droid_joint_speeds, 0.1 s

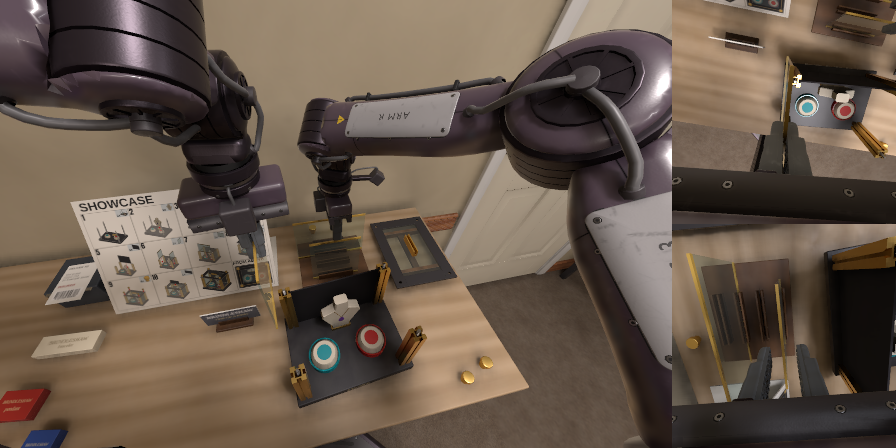R joints 118 -7 -128 68 -62 42 60, 545 27 198, -4 -1 -100, -97 -25 4, 24. L joints 155 35 -119 124 -72 49 13, 360 134 354, 0 0 -100, 34 -94 0, 2. Torso joints 749. Base. Head 3 46. Camera 138 6 641, 69 4 -72, 5 -100 0

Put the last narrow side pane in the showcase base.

[0.00, 0.00, 0.00, 0.00, 0.00, 0.00, 0.00, 0.78, -0.09, -0.01, 0.29, 0.25, 0.12, -0.01, 0.46, 1.00, 0.000, 0.000, 0.000, 0.00, 0.00, 0.00]
